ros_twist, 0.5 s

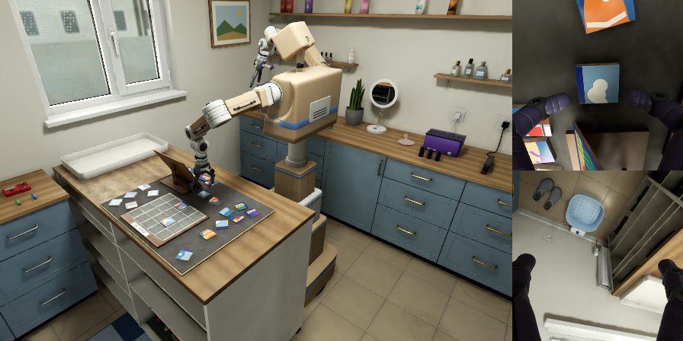R 439 -134 1247, 27 11 -96, -39 92 0, 126, tips 0 -74 146, 0 74 147. L 164 548 886, 0 0 -100, -1 100 0, 52, tips 0 35 133, 0 -34 134. Base. Camera -882 1332 1675, 59 -66 -47, -75 -67 0

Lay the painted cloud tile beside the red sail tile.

right_twist: {linear: {x: 0.000, y: 0.000, z: 0.000}, angular: {x: 0.00, y: 0.00, z: 0.00}}
right_gripper: {position: 0.126}
right_thumb: {thumb_x: 0.000, thumb_y: 0.000, thumb_z: 0.000}
right_index: {index_x: 0.000, index_y: 0.000, index_z: 0.000}
left_twist: {linear: {x: 0.001, y: 0.001, z: -0.053}, angular: {x: 0.00, y: 0.00, z: 0.00}}
left_gripper: {position: 0.052}
left_thumb: {thumb_x: 0.000, thumb_y: 0.000, thumb_z: 0.000}
left_index: {index_x: 0.000, index_y: 0.000, index_z: 0.000}
cmd_vel: {linear: {x: 0.000, y: 0.000}, angular: {z: 0.000}}
